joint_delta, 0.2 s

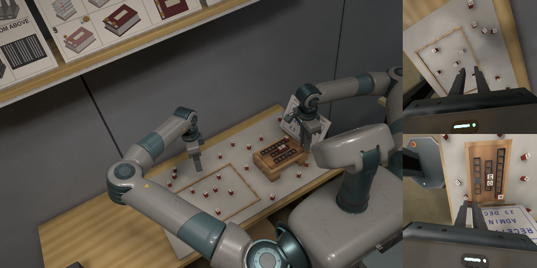R joints 87 51 -79 129 93 -98 -1, 474 -235 944, 1 -1 -100, 98 -20 1, 15. L joints 107 33 -108 97 -77 81 133, 629 176 959, 0 0 -100, 96 -30 0, 27. Torso joints 650. Base. Camera -229 418 1968, 69 -23 -69, -46 -87 -17

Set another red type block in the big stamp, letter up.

R496444499446493501381494 L501500500502500500501500 B500500500
